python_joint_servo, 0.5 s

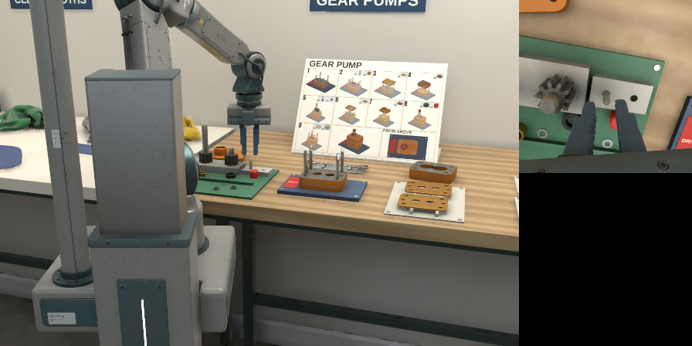R joints -29 26 -62 117 28 54 -45, 451 -156 64, 0 0 -100, -4 -100 0, 19. Torso joints 446. Camera -1068 -212 492, 95 2 -31, 2 -100 -1
arm.servo_j([-0.505, 0.447, -1.082, 2.034, 0.485, 0.945, -0.789])
arm.gripper.move(0.019)
torso.move(0.446)

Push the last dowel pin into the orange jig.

arm.servo_j([-0.461, 0.479, -1.036, 2.062, 0.531, 0.892, -0.832])
